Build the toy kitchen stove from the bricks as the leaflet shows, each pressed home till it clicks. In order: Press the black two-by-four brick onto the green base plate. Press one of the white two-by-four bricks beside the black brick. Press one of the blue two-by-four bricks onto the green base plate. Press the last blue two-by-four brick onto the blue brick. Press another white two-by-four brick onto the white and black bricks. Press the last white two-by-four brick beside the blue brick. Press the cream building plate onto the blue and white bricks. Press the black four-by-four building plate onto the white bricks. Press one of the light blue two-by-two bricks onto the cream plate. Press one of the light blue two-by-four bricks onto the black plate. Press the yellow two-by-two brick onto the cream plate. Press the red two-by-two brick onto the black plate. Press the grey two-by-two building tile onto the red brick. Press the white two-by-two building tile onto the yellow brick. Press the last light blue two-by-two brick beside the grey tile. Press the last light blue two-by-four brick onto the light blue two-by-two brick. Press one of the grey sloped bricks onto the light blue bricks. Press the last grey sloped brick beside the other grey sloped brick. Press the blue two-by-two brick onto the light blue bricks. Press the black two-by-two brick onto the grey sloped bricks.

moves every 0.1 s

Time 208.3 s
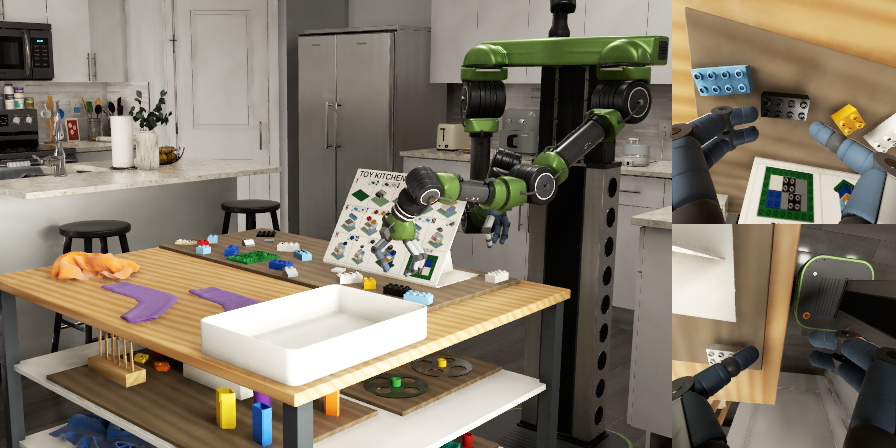C510 R609609804500600500552500585050t500466631i512533632m488533632e614604888 L536615740500600500420500561051t500534631i512467632m488467632e626562771

L501523501
L501518501
L502513500
L501508500
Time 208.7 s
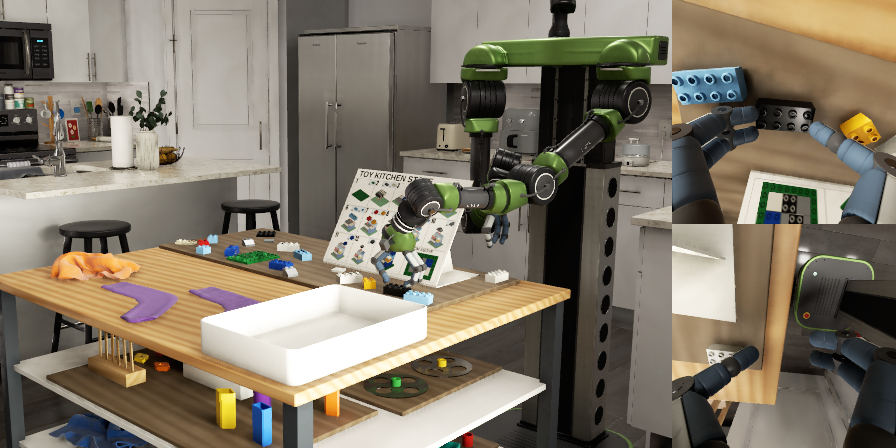C510 R609609804500600500552500585050t500466631i512533632m488533632e614604888 L536621740500600500421500561051t500534631i512467632m488467632e626562772

hold
L501501501
hold
Lt500496499i500504499m500504499
Lt500495499i500505499m500505499
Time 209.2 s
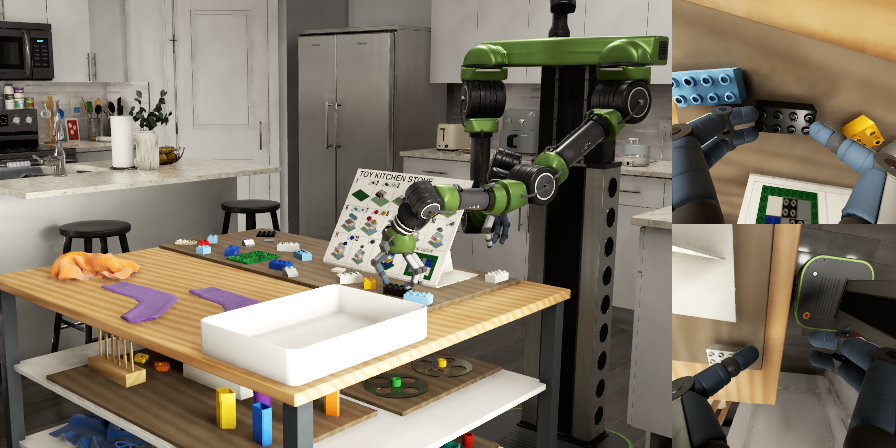C510 R609609804500600500552500585050t500466631i512533632m488533632e614604888 L536622740500600500420500561050t500534631i512467632m488467632e626562771

Lt500495499
Lt500501500i500499500m500499500
Lt500499499i500500499m500500499
Lt500497499i500501499m500501499
Lt500493497i500506498m500506498
Lt500493497
Li500507498m500507498
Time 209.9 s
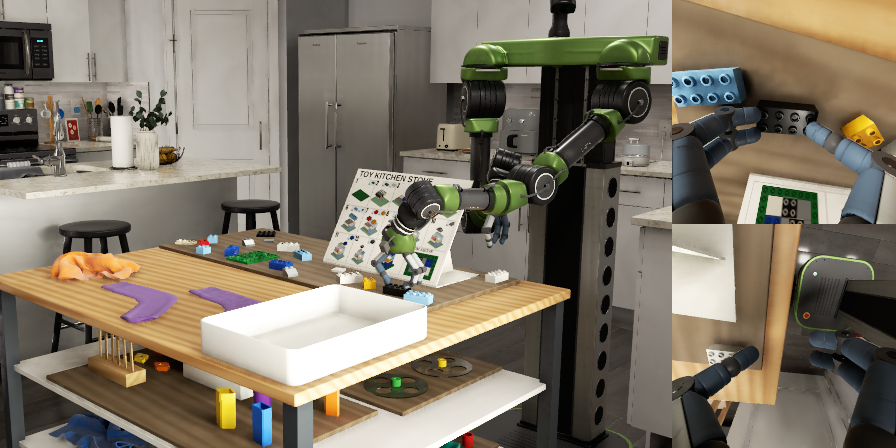C510 R609609804500600500552500585050t500466631i512533632m488533632e614604888 L536622740500600500420500561044t500531629i512470631m488470631e626562772

Lt500492497
Lt500491497
Lt500490496i500508498m500508498
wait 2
L501496501
L501493501
L501489501
L501485501
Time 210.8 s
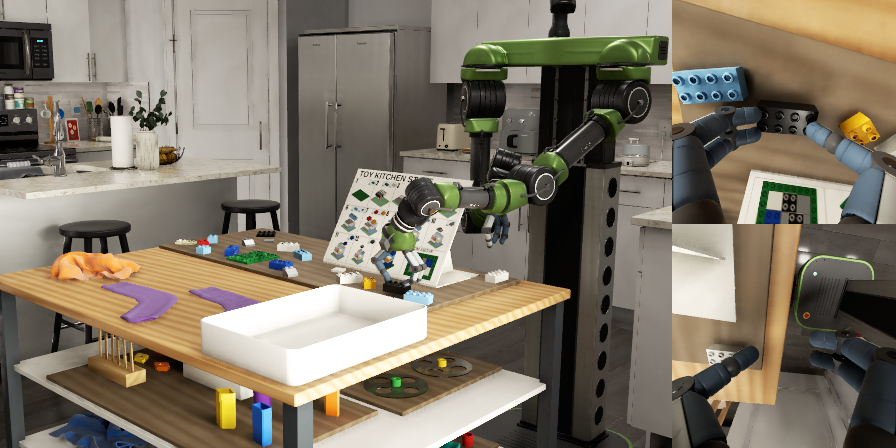C510 R609609804500600500552500585050t500466631i512533632m488533632e614604888 L536620740500600500421500561044t500531629i512470631m488470631e626562772

L501479500
L504474500500499500500
L519475498500495500500
R501499499 L537480496500489500500
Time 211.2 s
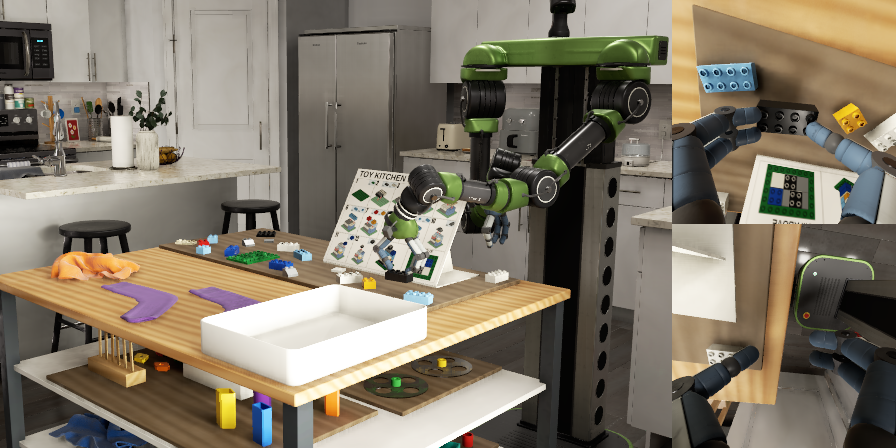C510 R609609804500600500552500585050t500466631i512533632m488533632e614604888 L539612739500600500419500558044t500531629i512470631m488470631e627564772

R502501489500504501500 L555487493500483500500
R502502476499509502500 L565492491500480500500
R502505456499513502500 L570497491500478500500
R500506442499515500500 L572499490500477500500
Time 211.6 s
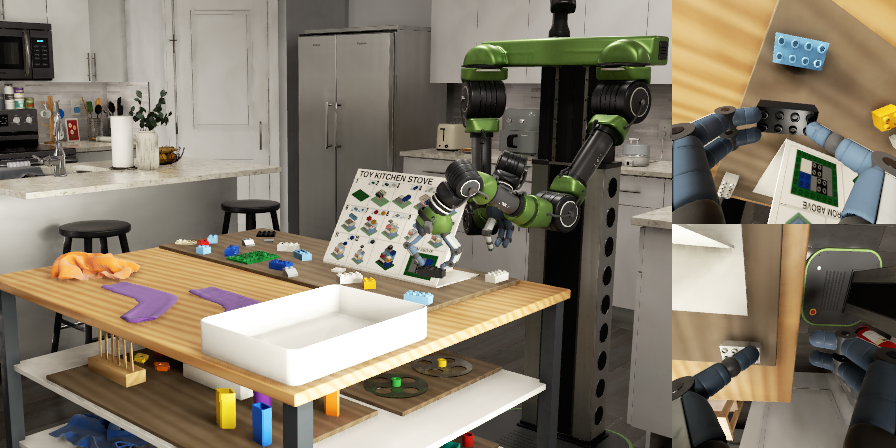C510 R609610794498600500561501579050t500466631i512533632m488533632e614604882 L560609736499600500407499538044t500531629i512470631m488470631e642580775

R497505441499513499500 L572500490500477499500
R494502449499511499500 L572500490501478499500
R494499466 L572499491501478499500
R495498480500503499500 L572499491500477499500
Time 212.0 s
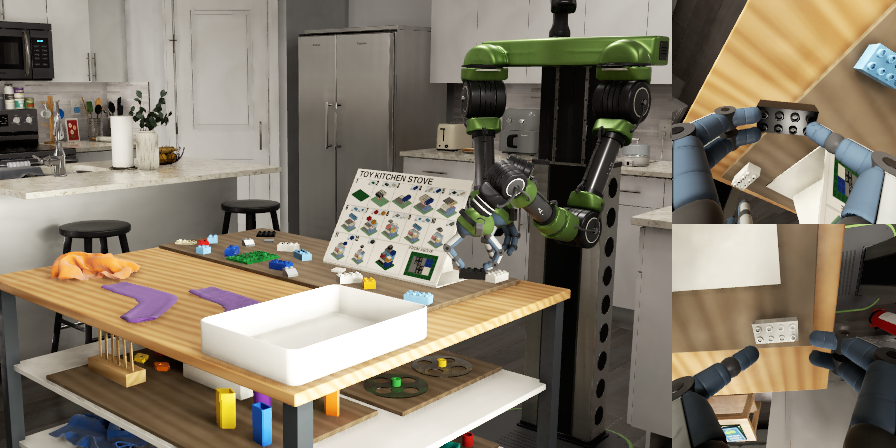C510 R607611777500600500570501572050t500466631i512533632m488533632e615602864 L585609732499600500401499512044t500531629i512470631m488470631e659592780

R497498492 L571498491500477499500
L571499491500477499500
L571499491500478499500
L571500491500478499500
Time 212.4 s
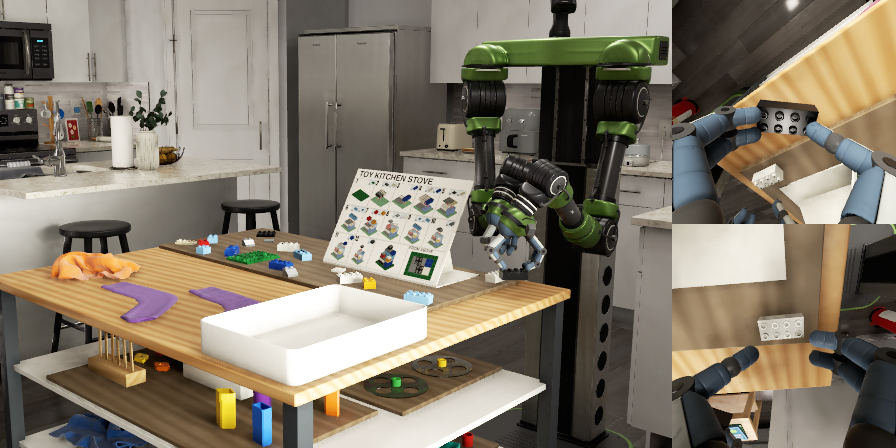C510 R606611776500600500570500571050t500466631i512533632m488533632e615601862 L609609728499600500401499485044t500531629i512470631m488470631e673598786

L571499491500478499500
L571499491500477499500
L571499491500477499500
L571500491500478499500
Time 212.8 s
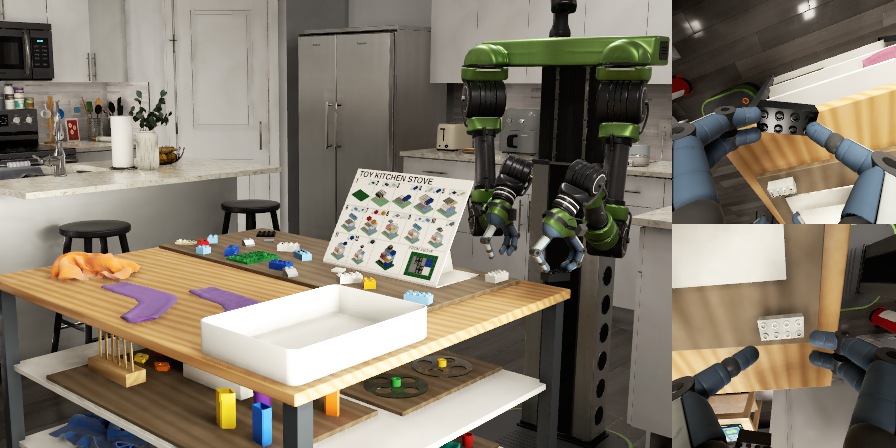C510 R606611776500600500570500571050t500466631i512533632m488533632e615601862 L634609725499600500409499459044t500531629i512470631m488470631e684602793

L570500491500478499500
L570500491500478499500
L571499491500477499500
L571499491500477499500
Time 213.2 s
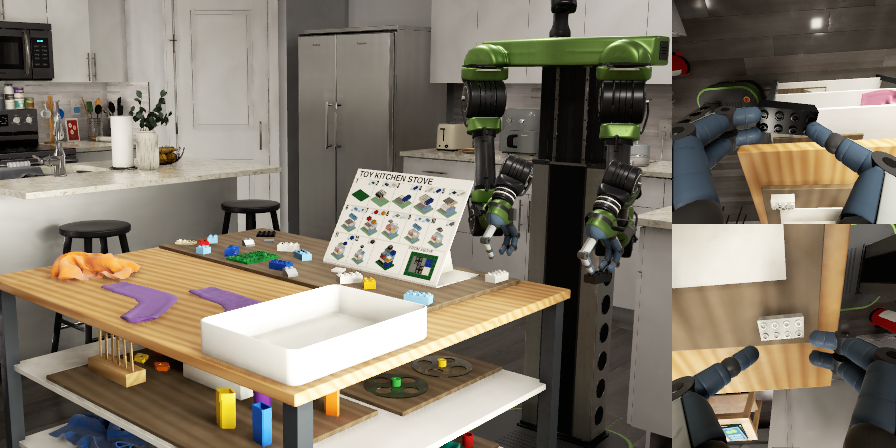C510 R606611776500600500570500571050t500466631i512533632m488533632e615601862 L658609721499600501423500436044t500531629i512470631m488470631e691603799

L571499490499478499500
L569499491499478499500
L561499492500481499500
L550499494500484499500
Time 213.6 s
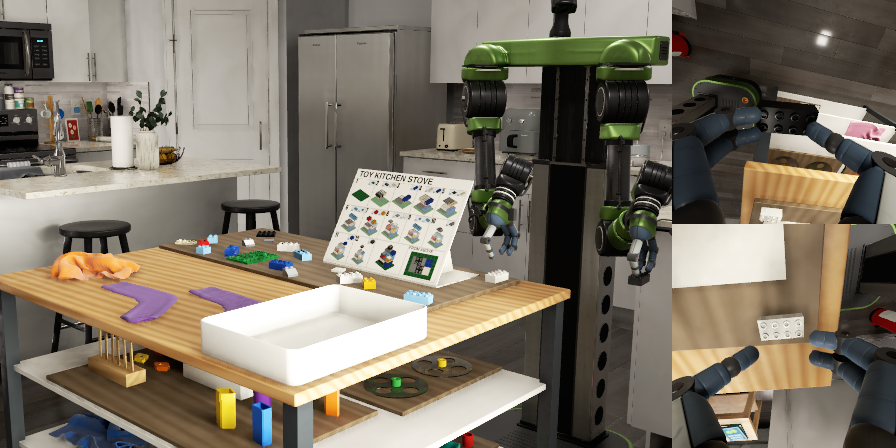C510 R606611776500600500570500571050t500466631i512533632m488533632e615601862 L681609718499600500441500419044t500531629i512470631m488470631e694604802

L535499495500489499500
L521500497500493499500
R500499501 L510499499
hold
